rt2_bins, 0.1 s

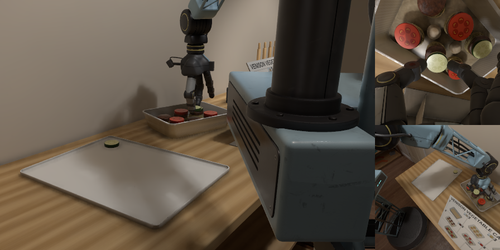R 849 254 96, 5 -2 -100, 94 -34 5, 39, tips 0 -33 176, 30 114 166, 0 29 178, -30 114 165. Camera -340 305 398, 95 -2 -31, -2 -100 2

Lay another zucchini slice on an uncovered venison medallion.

0 127 128 121 128 128 128 215 128 128 128 128 128 128 128 128 128 128 128 128
